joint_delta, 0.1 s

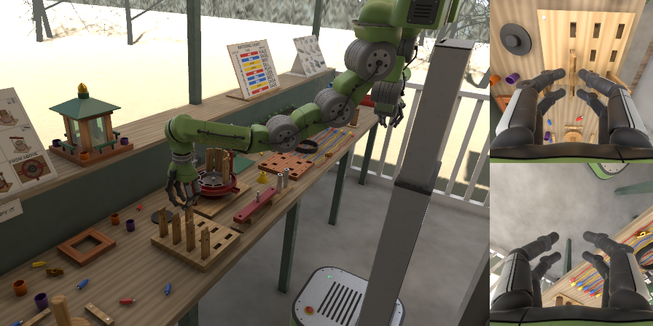R joints 85 -20 66 65 123 144 -7, 112 -583 202, 0 0 -100, 72 69 0, 35, tips 18 -26 147, 18 26 147, -18 26 147, -18 -26 147. L joints 41 30 19 51 137 124 95, 488 555 163, 0 0 -100, -100 0 0, 18, tips 18 17 147, 18 -17 147, -18 -17 147, -18 17 146. Torso joints 801. Base. Camera -179 1259 785, 48 -76 -44, -83 -55 5

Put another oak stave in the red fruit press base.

R500500500500500500500501t500499500i500500500m500500500r500499500 L498500485500515475516501i500500500m500500500r500500500 B500500500
